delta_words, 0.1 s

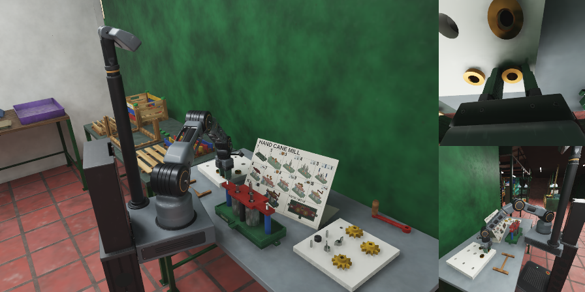R -31 874 1617, 0 100 0, 57 0 -82, 37. Base. Camera 918, -3 40 92, 100 7 0

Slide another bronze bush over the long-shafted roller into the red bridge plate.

R close 12
